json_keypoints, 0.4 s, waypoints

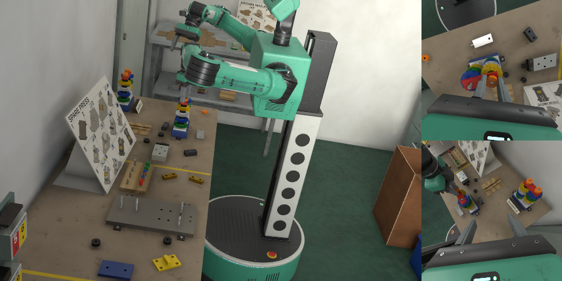R 473 -141 1102, 29 50 -82, 86 -51 0, 73. L 429 100 973, 0 0 -100, 51 86 0, 24. Base. Camera 488 2007 1771, -9 -89 -46, -99 3 15
{"right": {"points": [438.0, -200.7, 1200.1, 433.0, -117.4, 1102.2, 512.9, -164.3, 1102.1]}, "left": {"points": [429.0, 100.1, 1093.2, 440.5, 119.2, 973.2, 418.1, 80.9, 973.2]}, "base": [0.0, 0.0, 0.000]}

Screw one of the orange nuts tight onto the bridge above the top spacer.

{"right": {"points": [438.0, -200.5, 1200.2, 433.0, -117.2, 1102.3, 512.9, -164.1, 1102.2]}, "left": {"points": [428.5, 100.8, 1093.5, 434.6, 108.7, 973.5, 422.6, 92.8, 973.5]}, "base": [0.0, 0.2, 0.000]}
